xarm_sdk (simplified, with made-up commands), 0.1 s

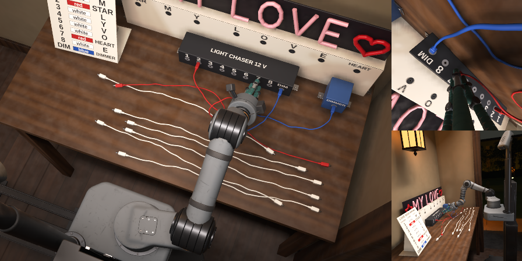R 694 -165 54, 86 -3 -51, -51 2 -86, 16. Base. Camera -74 -238 1522, 34 14 -93, 35 -94 -1
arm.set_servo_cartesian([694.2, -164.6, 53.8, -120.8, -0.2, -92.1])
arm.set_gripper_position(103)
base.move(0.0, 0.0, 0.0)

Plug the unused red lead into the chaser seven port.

arm.set_servo_cartesian([691.4, -164.9, 54.8, -120.8, -0.1, -92.2])
arm.set_gripper_position(56)
base.move(-0.1, 0.2, 0.0)
